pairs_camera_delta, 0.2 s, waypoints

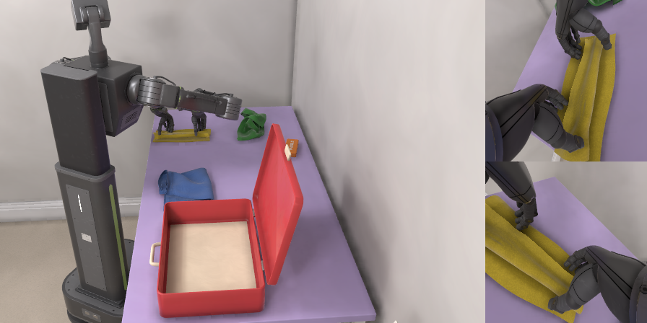R -215 -139 2345, 0 96 29, -2 -29 96, 60, tips 12 3 105, 18 75 105, 3 76 105, -11 76 102, -23 77 91. L -361 -139 2345, -14 94 32, -56 19 -80, 60, tips 12 -3 104, 17 -76 105, 4 -76 105, -11 -76 102, -23 -77 91. Base. Camera 1097, 0 -86 -51

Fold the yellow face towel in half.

R: position x=+0 y=+0 z=+0 rotation rx=-0.1 ry=+0.0 rz=+0.0 grip=-1 thumb thumb_x=+0 thumb_y=+1 thumb_z=+0 index index_x=+0 index_y=-1 index_z=+0 middle middle_x=+0 middle_y=-1 middle_z=+0 ring ring_x=+0 ring_y=+0 ring_z=+0 little little_x=+0 little_y=+0 little_z=+0 | L: position x=-1 y=+0 z=+0 rotation rx=-0.1 ry=+0.0 rz=+0.0 grip=-1 thumb thumb_x=+0 thumb_y=+0 thumb_z=+0 index index_x=+1 index_y=+1 index_z=+0 middle middle_x=+0 middle_y=+1 middle_z=+0 ring ring_x=+0 ring_y=+1 ring_z=+0 little little_x=+0 little_y=+0 little_z=+0 | base forward=+0 left=+0 turn_left=+0.0
